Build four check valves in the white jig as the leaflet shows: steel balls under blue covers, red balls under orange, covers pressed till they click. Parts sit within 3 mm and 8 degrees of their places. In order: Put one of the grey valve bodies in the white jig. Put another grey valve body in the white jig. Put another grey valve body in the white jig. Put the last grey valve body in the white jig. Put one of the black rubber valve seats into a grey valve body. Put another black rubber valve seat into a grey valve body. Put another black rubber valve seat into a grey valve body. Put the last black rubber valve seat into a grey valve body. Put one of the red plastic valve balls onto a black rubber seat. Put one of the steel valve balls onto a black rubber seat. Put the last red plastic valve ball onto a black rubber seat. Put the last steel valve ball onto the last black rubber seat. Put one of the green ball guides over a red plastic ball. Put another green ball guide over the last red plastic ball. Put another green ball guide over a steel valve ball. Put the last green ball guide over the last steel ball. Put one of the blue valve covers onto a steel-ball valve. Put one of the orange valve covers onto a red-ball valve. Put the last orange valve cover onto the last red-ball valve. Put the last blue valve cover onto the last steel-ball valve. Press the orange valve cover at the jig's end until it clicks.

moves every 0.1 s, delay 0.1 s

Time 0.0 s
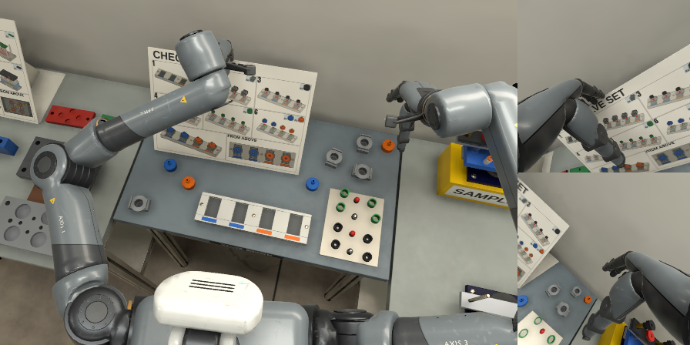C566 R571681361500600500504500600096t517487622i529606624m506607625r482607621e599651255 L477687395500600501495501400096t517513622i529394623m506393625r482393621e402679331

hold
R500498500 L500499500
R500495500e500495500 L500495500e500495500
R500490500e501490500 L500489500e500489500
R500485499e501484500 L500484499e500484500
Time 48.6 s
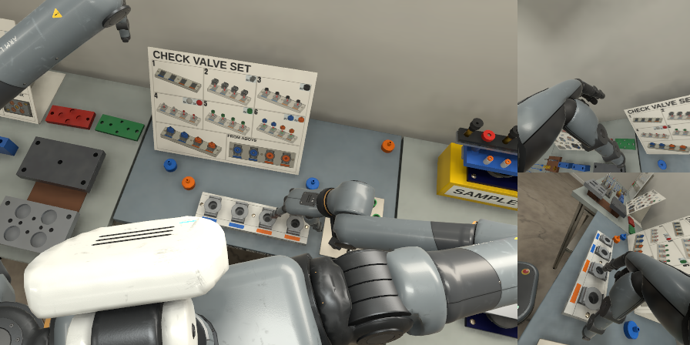C566 R520741328499600501407499538070t517487622i529605624m506544575r487540566e603641280 L437631389500600501521501402096t517513622i529394623m506393625r482393621e381623308

R518498479500493500500t500511501i499490501
R526497471500489500500t500512500i499488498
R532497467500488500500t500511496i499488493
R536498468500487500500t500513489i499488488
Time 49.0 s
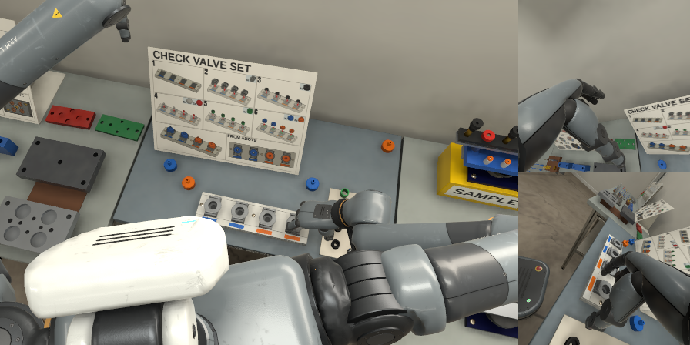C566 R527741320499600501404499528053t517499623i528593625m506543575r487540566e603629281 L437631389500600501521501402096t517513622i529394623m506393625r482393621e381623308

R540497474500487500500t500513485i499488486
R545496484500487500500t500510488i499490490e490469508
R548498489499487500500t500510493i499491495e493481504
R548504497500486500500t500500501i500500499m500500499
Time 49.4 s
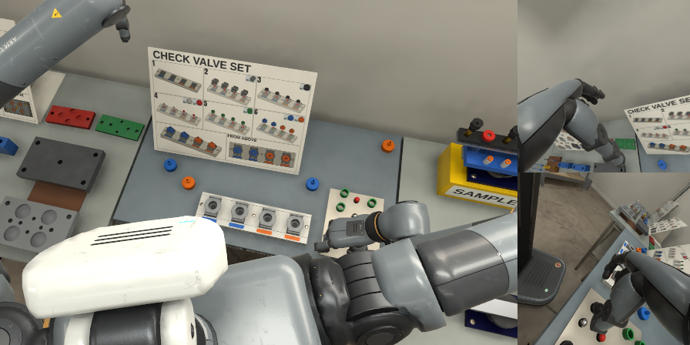C566 R547740308499600502400499506027t517516609i527575609m506543575r487540566e599612285 L437631389500600501521501402096t517513622i529394623m506393625r482393621e381623308

R544513501500487500500t500501499i500499500
R534524502499488500500t500500499i500499500
R523529501499490499500t500505498i499495499m500500499r500500499
R511526500499492499500t500507498i499493498m500500497r500500497
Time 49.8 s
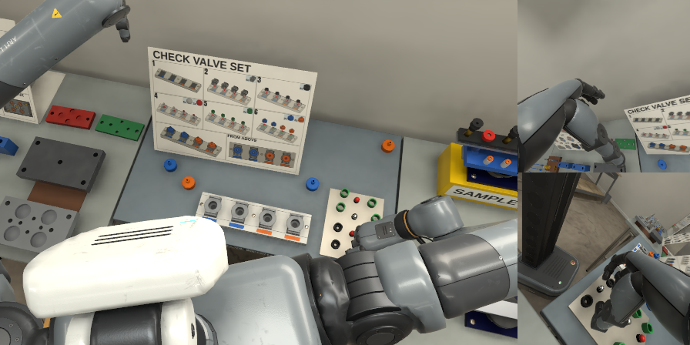C566 R564747308499600501401499487023t517518608i526573609m506544574r487540566e601617283 L437631389500600501521501402096t517513622i529394623m506393625r482393621e381623308

R503517500500495500500t500503500i500499500m500500501r500500501
R500508500i500499500m500500501r500500501
Rt500497501i500502501m500500502r500500502
R499499501t500499500
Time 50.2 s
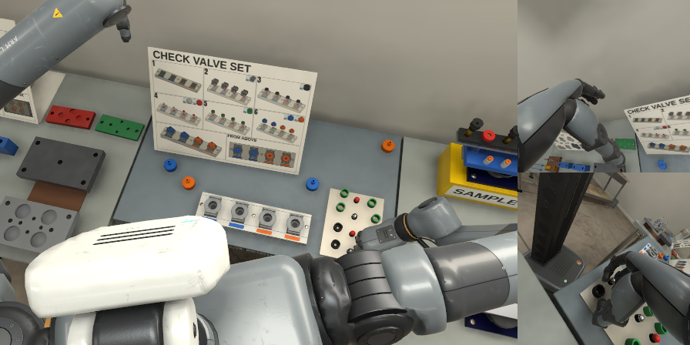C566 R566754308499600501402499481018t517522607i526570608m506543574r487540566e603627280 L437631389500600501521501402096t517513622i529394623m506393625r482393621e381623308

hold
Rt500501500
hold
hold
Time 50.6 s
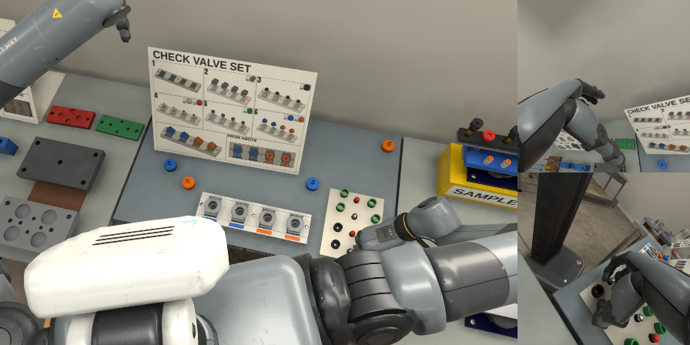C566 R566754308499600501402499481018t517522608i526570609m506544575r487540566e603627280 L437631389500600501521501402096t517513622i529394623m506393625r482393621e381623308

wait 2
R499506498t500504500i500496500
R499512497t500505500i500495500
R499509498
Rt500503500i500495500
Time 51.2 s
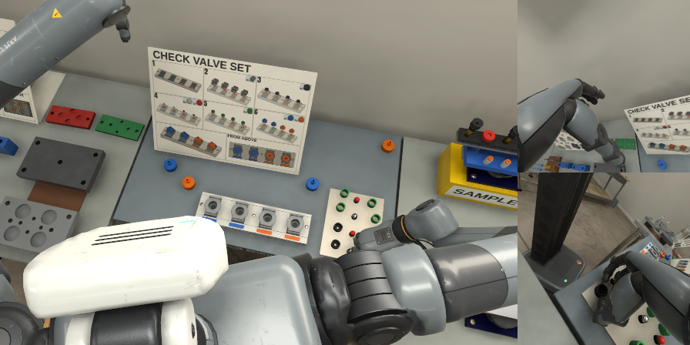C566 R565757307499600501402499481013t517525608i526567609m506544575r487540566e603630280 L437631389500600501521501402096t517513622i529394623m506393625r482393621e381623308

Ri500495500
Rt500502500
Rt500501500i500500501
Rt500500499i500499499
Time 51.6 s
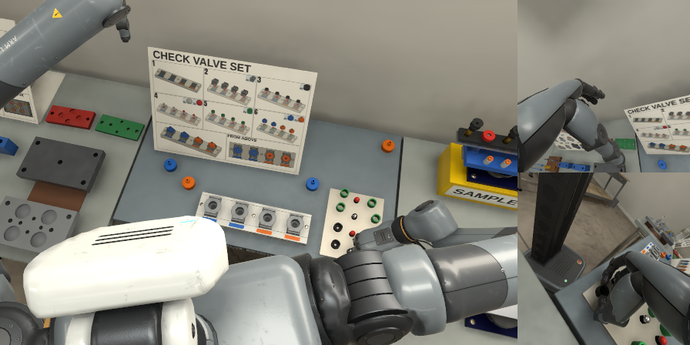C566 R565757307499600501402499481009t517527608i525562609m506544575r487540566e604631279 L437631389500600501521501402096t517513622i529394623m506393625r482393621e381623308

Rt500502498i500497498m500500497r500501498
Rt501504498i500494497r500500497
Rm500500497
R500499500t501505499i500494498m500500497r500500497
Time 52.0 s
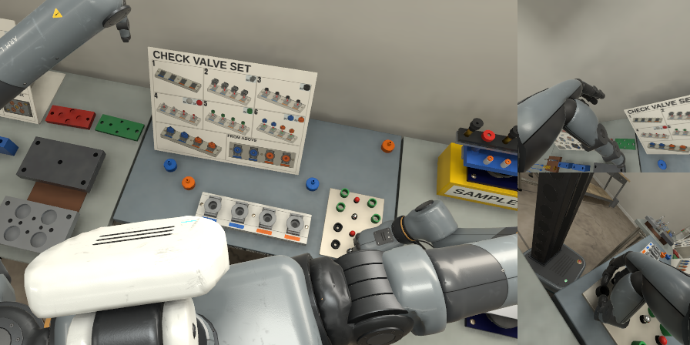C566 R565757307499600501402499481008t517528607i525561608m506544572r487540564e604631279 L437631389500600501521501402096t517513622i529394623m506393625r482393621e381623308

R500495500m500500497r500500497
R499490500t500506498m500500497
R493484503500503500500i499495498m500500497r500500497
R483479507500506500500m500500497
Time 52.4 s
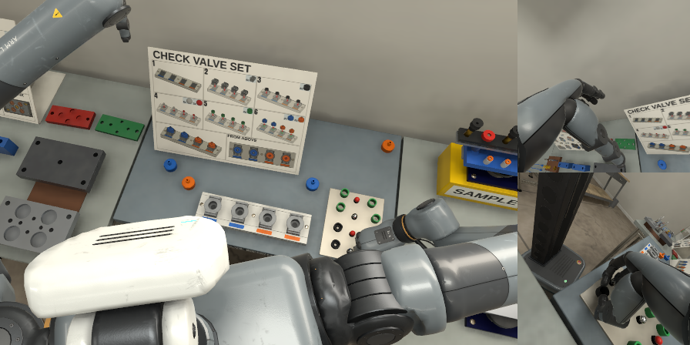C566 R565754307499600501402499482006t517529607i525560608m506544569r487540561e603628280 L437631389500600501521501402096t517513622i529394623m506393625r482393621e381623308

R471480513500508500500
R461486518500510500500i499494498m500500497r500501498
R455490521500510500500
R454492521500510501500
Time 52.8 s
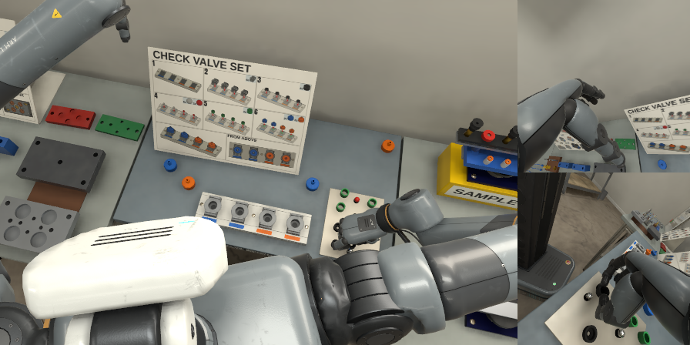C566 R551746314500600501400500495005t517530607i525560609m506544565r487541559e602623282 L437631389500600501521501402096t517513622i529394623m506393625r482393621e381623308

R455493521500511501500t502506499i500494497m500501499r500501498
R456493521500511500500
R458493520500510500500
R461494518500509501500
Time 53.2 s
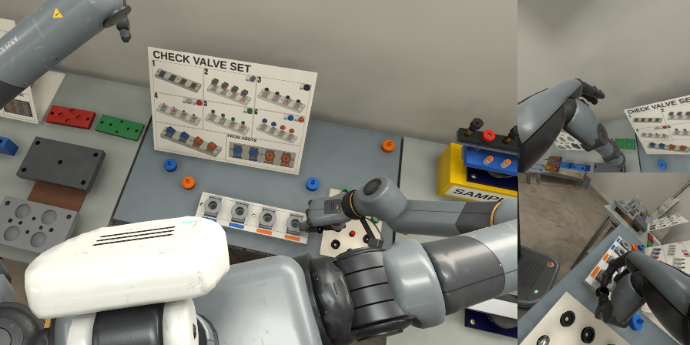C566 R531743323500600501401500510005t517530607i525559609m506545564r487542557e602630285 L437631389500600501521501402096t517513622i529394623m506393625r482393621e381623308

R470498514500507501500
R480501509500505500500
R490502504
hold
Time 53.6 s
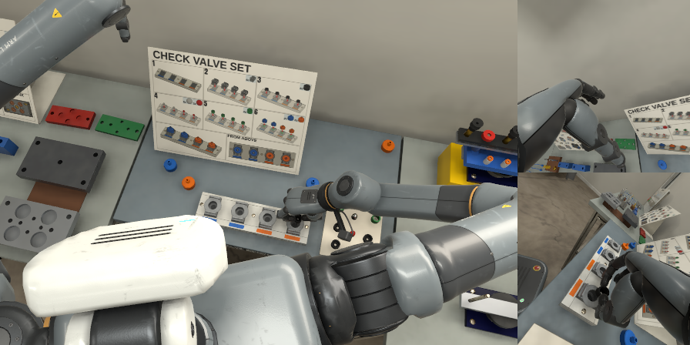C566 R520743328500600501402500519005t517530608i525559609m506545564r487542556e600635292 L437631389500600501521501402096t517513622i529394623m506393625r482393621e381623308

hold
R500499500
hold
R500502500
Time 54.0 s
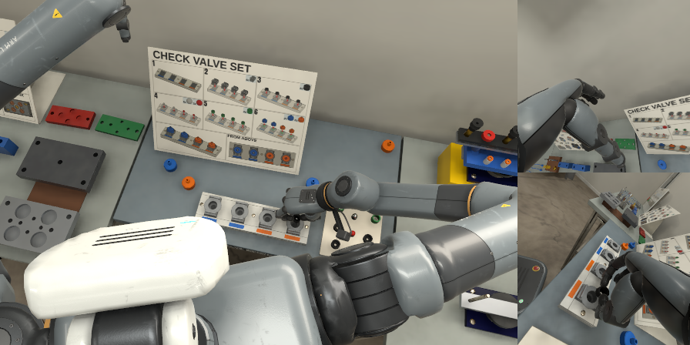C566 R520743328500600501402499519005t517530608i525559609m506545564r487542556e600636293 L437631389500600501521501402096t517513622i529394623m506393625r482393621e381623308

R500511499
R499519498
R499518497
R500511499500501500500
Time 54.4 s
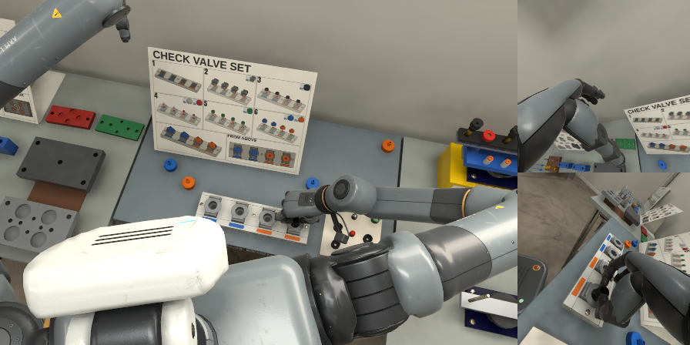C566 R519748328500600501402499519005t517530608i525559609m506545564r487542556e600639294 L437631389500600501521501402096t517513622i529394623m506393625r482393621e381623308

R500506500
R499504500
hold
hold
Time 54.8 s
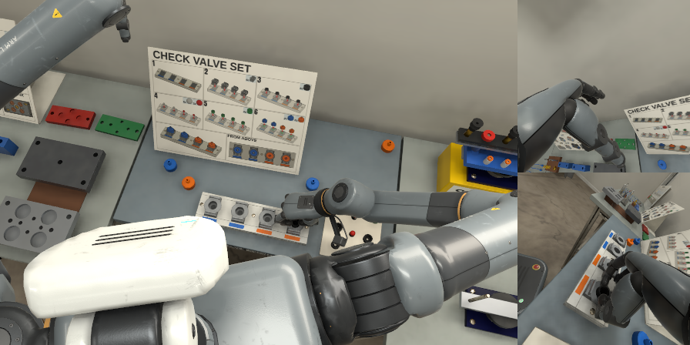C566 R519751328500600501402499520005t517530608i525559609m506545564r487542556e599643294 L437631389500600501521501402096t517513622i529394623m506393625r482393621e381623308

R501500500
hold
hold
R500500500500499500500t501504498i500495497r500501500
Rt500501499i500498499r500501500
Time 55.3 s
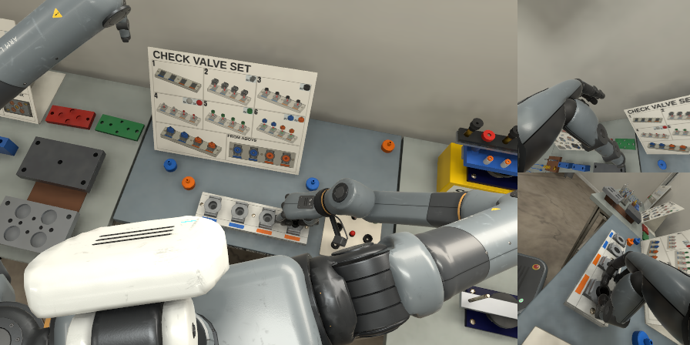C566 R519751328500600501402499520005t517530608i525559609m506545564r487542556e599643294 L437631389500600501521501402096t517513622i529394623m506393625r482393621e381623308

Rt500499500i500501500r500499500
R500499500500501500500t500499500i500502500r500499500
R500495499500502500500t500498500i500503500
R502491498500504500500t500497500i500503500
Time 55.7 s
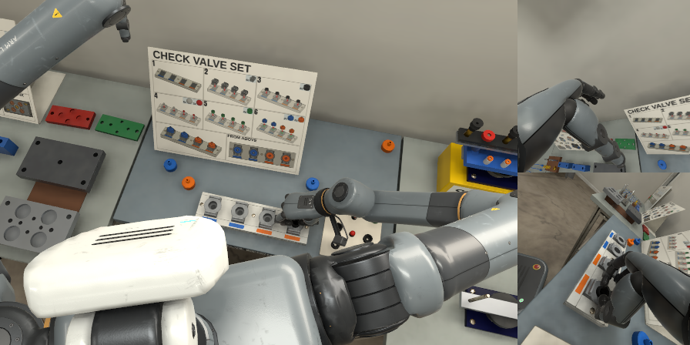C566 R519751328499600501402499520007t517529608i525560609m506545564r487542556e599643294 L437631389500600501521501402096t517513622i529394623m506393625r482393621e381623308

R508492496500510500500t501494500i501507500m500499504r500499503
R515494493500515500500t501493501i501509500m500500506r500499505
R519497491500516500500t501496500m500500506r500498506
R520500490500517500500m500500506r500499506
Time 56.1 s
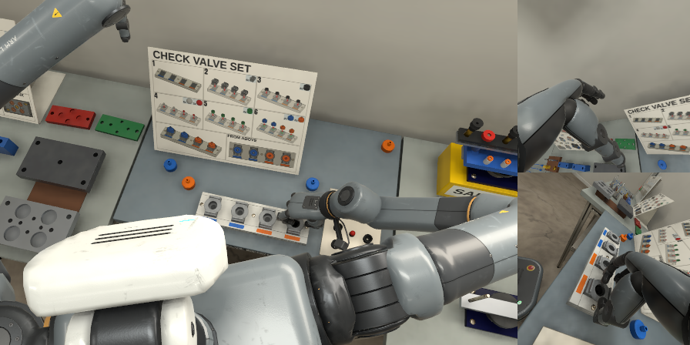C566 R523748326499600500406499533015t517523608i526567609m506544567r487541559e601638289 L437631389500600501521501402096t517513622i529394623m506393625r482393621e381623308

R519501489500517500500m500500505r500500505
R519501490501517500500m500500504r500500504
R519502490501517500500
R520502490500517500500
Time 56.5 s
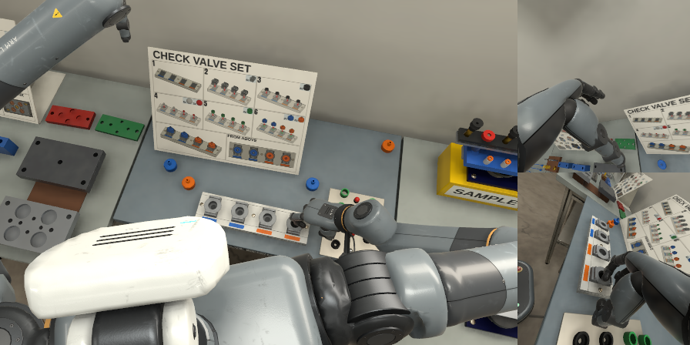C566 R531747322499600501418499557019t518522608i526571609m506544574r487540565e604637275 L437631389500600501521501402096t517513622i529394623m506393625r482393621e381623308

R520502490500517500500
R520503491500517499500
R519504491500517499500
R518506491500517500500
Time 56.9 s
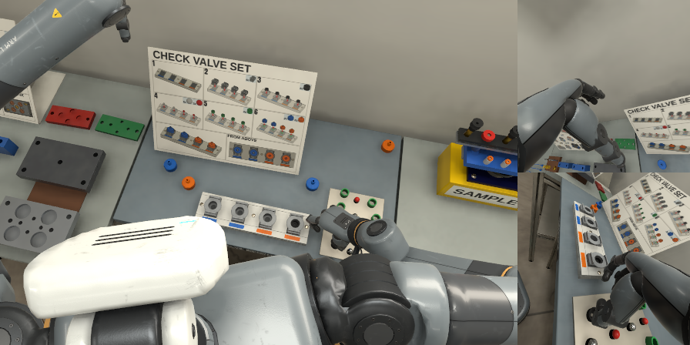C566 R541748318500600501435499576019t518522608i526571609m506544574r487540566e605638260 L437631389500600501521501402096t517513622i529394623m506393625r482393621e381623308

R514510493500516500500
R510513496500514499500
R504509498500508499500
hold
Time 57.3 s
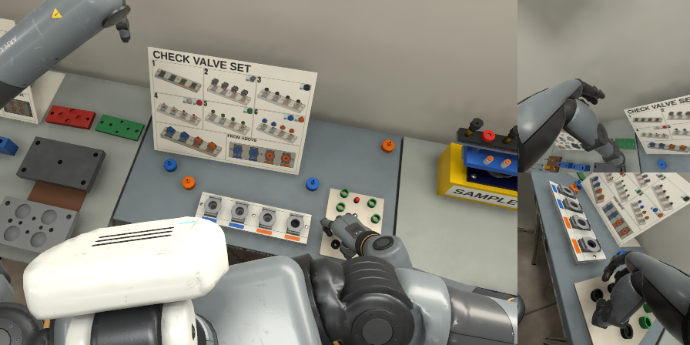C566 R547752316500600500455500589019t518522608i526571609m506544574r487540566e603642250 L437631388500600501521501402096t517513622i529394623m506393625r482393621e381623308

hold
hold
R500506500t500503500i500497500
R500511500t500505500i500495500
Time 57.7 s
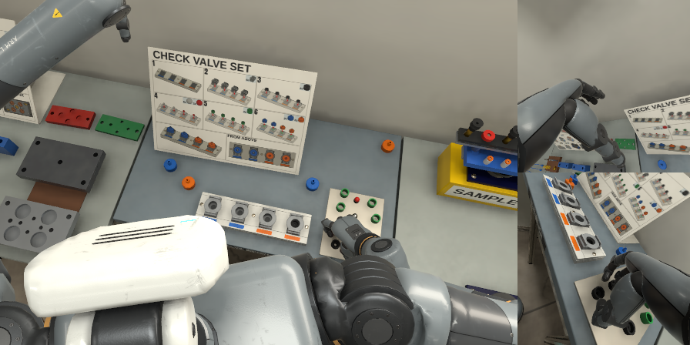C566 R547753316500600500457500590019t518522608i526571609m506544574r487540566e603643250 L437631389500600501521501402096t517513622i529394623m506393625r482393621e381623308

R500509500
R500503500i500495500
Ri500495500
Rt500501500i500495500
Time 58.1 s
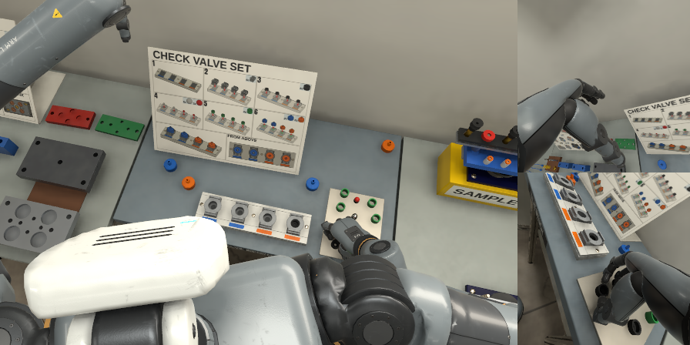C566 R547756315500600500457500590013t518526608i526566609m506544574r487540566e602646249 L437631389500600501521501402096t517513622i529394623m506393625r482393621e381623308

Rt500502500i500495500
Rt500503500i500499500
Rt500501499i500499499
Rt500503499i500497498m500500498r500501498
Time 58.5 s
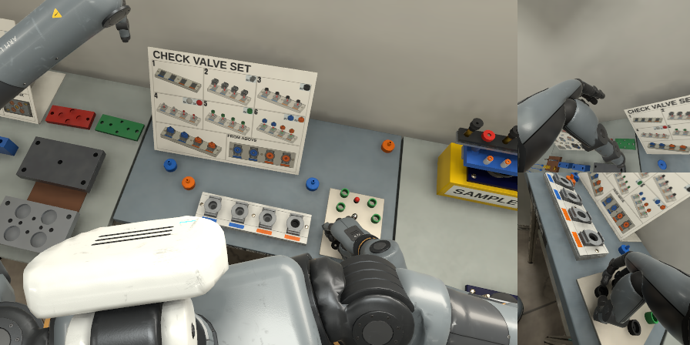C566 R547756316500600500457500590009t518528608i525562609m506544574r487540566e602646249 L437631389500600501521501402096t517513622i529394623m506393625r482393621e381623308

Rt500504498i499494497m500500497r500500497
R500499500
R500495500t501506498i500494498m500500497r500500497
R499489500501498500500m500500497r500500497
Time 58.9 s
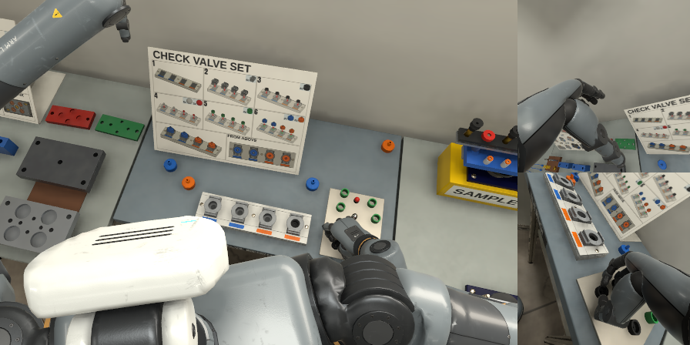C566 R547756316500600500457500590007t517528607i525560608m506544572r487540564e602646249 L437631389500600501521501402096t517513622i529394623m506393625r482393621e381623308

R491483503500492500500m500500497
R483479505500486500500t501506498i499494497m500500497r500500497
R475482509500483500500
R469488512500482500500m500500497r500501497
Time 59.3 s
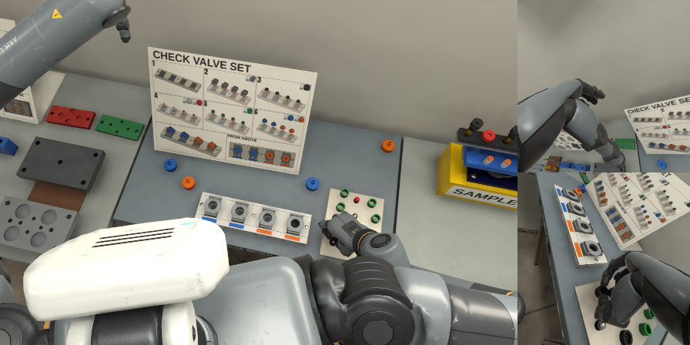C566 R544749317500600501447499585006t517529607i525560609m506544568r487540561e604639254 L437631388500600501521501402096t517513622i529394623m506393625r482393621e381623308

R467492513500481500500
R468494513500482500500
R468494513499482500500m500501498r500501499
R468494513499482500500e494503537
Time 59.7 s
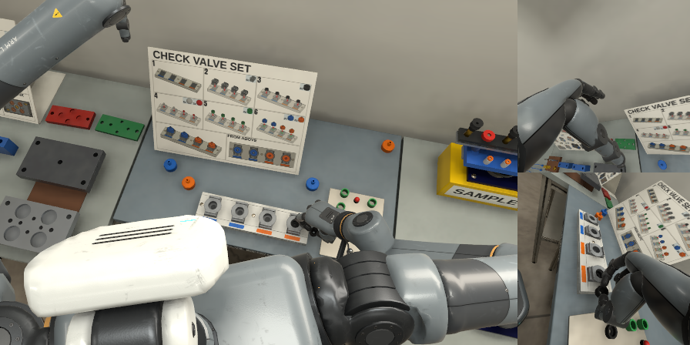C566 R529745322500600501426499567006t517530607i525560609m506544566r487541558e604637274 L437631389500600501521501402096t517513622i529394623m506393625r482393621e381623308

R467494513500482501500e492508533
R466494512500481501500m500500499r500501499e490507535
R466494513500482500500
R467495513500483500500
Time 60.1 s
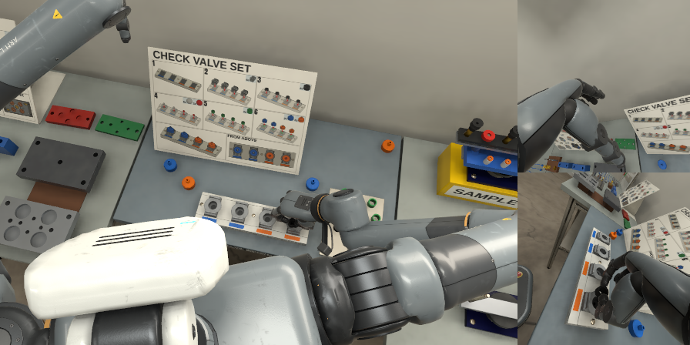C566 R515743327499600501410499543006t517530607i525560609m506545564r487542557e601639290 L437631388500600501521501402096t517513622i529394623m506393625r482393621e381623308

R473498510500485500500
R480500508500488500500
R488501505500493500500
hold
